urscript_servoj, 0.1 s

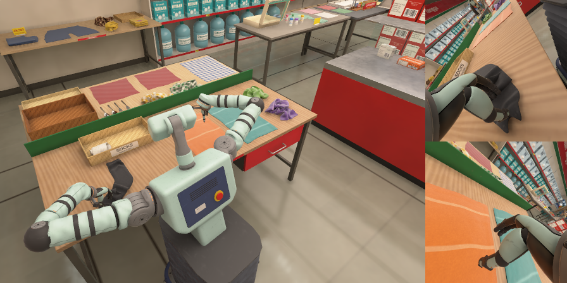R joints 115 103 -95 116 -141 94 -121, 535 -434 903, 0 0 -100, 70 -72 0, 59, tips 13 3 104, 18 75 106, 3 75 106. L joints 21 104 -19 127 122 -40 -24, 423 287 777, 0 0 -100, -48 88 0, 34, tips 13 -16 104, 18 -62 105, 3 -63 105. Torso joints 111. Base. Camera -510 396 1814, 58 -50 -64, -65 -76 0
servoj([2.0075, 1.8012, -1.6578, 2.0245, -2.4556, 1.6372, -2.1147]) # right
rq_move(67) # right
set_thumb([0.013, 0.003, 0.104]) # right
set_index([0.018, 0.075, 0.106]) # right
set_middle([0.003, 0.075, 0.106]) # right
servoj([0.3616, 1.8133, -0.3400, 2.2247, 2.1279, -0.7004, -0.4217]) # left
rq_move(148) # left
set_thumb([0.013, -0.016, 0.104]) # left
set_index([0.018, -0.062, 0.105]) # left
set_middle([0.003, -0.063, 0.105]) # left
set_torso([0.111])
set_base([0.000, 0.000, 0.0000])

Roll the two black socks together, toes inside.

rq_move(66) # right
set_index([0.018, 0.076, 0.106]) # right
servoj([0.3898, 1.7795, -0.3575, 2.2253, 2.0830, -0.7233, -0.3765]) # left
rq_move(147) # left
set_index([0.017, -0.062, 0.105]) # left
set_middle([0.003, -0.062, 0.105]) # left
set_base([0.000, 0.000, 0.0001])
